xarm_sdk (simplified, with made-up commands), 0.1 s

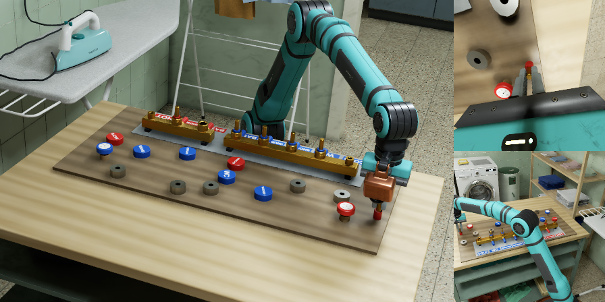R 661 617 57, 0 0 -100, -16 99 0, 11. Base. Camera 2171 1005 1004, -77 -42 -48, -50 86 6
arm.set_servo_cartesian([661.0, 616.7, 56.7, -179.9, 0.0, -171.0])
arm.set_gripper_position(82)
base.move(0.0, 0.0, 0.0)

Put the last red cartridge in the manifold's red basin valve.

arm.set_servo_cartesian([661.1, 616.5, 63.3, -180.0, 0.0, -171.0])
arm.set_gripper_position(4)
base.move(-0.1, -0.2, 0.0)
